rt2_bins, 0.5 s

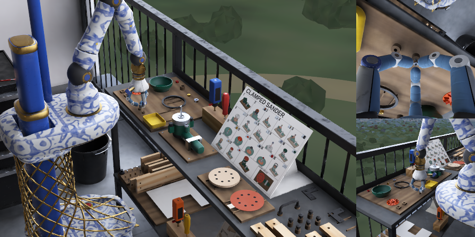R 354 53 33, 0 0 -100, 0 100 0, 11, tips 0 -13 132, 12 7 132, -12 7 132. Base. Camera -596 -2048 1298, 42 76 -50, 88 -48 0

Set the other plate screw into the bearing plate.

0 128 128 128 128 127 127 255 128 129 127 127 127 128 129 127 127 128 128 128
